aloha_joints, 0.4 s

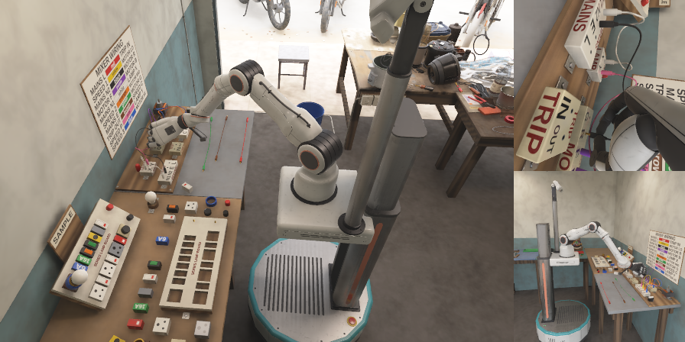R joints 36 59 81 -58 -48 -13, 800 -368 65, 69 -47 -55, 56 83 0, 0, tips 23 56 154, 27 80 157, 9 64 89, -15 61 79, -31 59 72. Torso joints 584. Base. Camera 186 869 1132, 7 -70 -71, -100 -9 0
[0.632, 1.034, 1.417, -1.014, -0.841, -0.235, 0.00, 0.023, 0.056, 0.154, 0.027, 0.080, 0.157, 0.009, 0.064, 0.089, -0.015, 0.061, 0.079, -0.031, 0.059, 0.072, 0.584, 0.000, 0.000, 0.000]

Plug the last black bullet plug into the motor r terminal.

[0.640, 1.044, 1.416, -0.995, -0.878, -0.224, 0.00, 0.026, 0.069, 0.147, 0.029, 0.067, 0.148, 0.009, 0.064, 0.089, -0.014, 0.061, 0.079, -0.031, 0.059, 0.072, 0.584, 0.000, 0.000, 0.000]
